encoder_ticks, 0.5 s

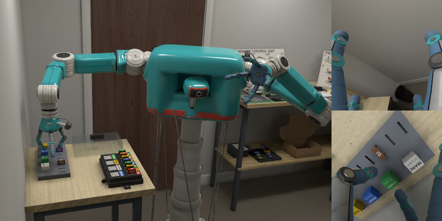R joints 47 82 -53 89 90 -81 80, 443 -511 94, -1 0 -100, 46 -89 -1, 39, tips 0 -26 123, 93 0 112, 0 26 123, -93 0 111. L joints 40 58 -7 139 -131 60 -55, 461 188 420, 82 -57 -11, -57 -82 -5, 126, tips 0 73 123, 73 0 123, 0 -73 123, -73 0 123. Torso joints 490. Base. Camera 1643 71 705, -94 -11 -33, -14 99 5
2585,2978,1444,3056,3067,1127,2955,39,0,-26,123,93,0,112,0,26,123,-93,0,111,2500,2704,1970,3633,556,2726,1426,126,0,73,123,73,0,123,0,-73,123,-73,0,123,490,0,0,2048

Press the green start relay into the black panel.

2582,2995,1419,3003,3088,1155,2886,39,0,-27,123,96,0,109,0,27,123,-97,0,108,2504,2705,1971,3633,558,2728,1427,126,0,73,123,73,0,123,0,-73,123,-73,0,123,489,0,0,2048
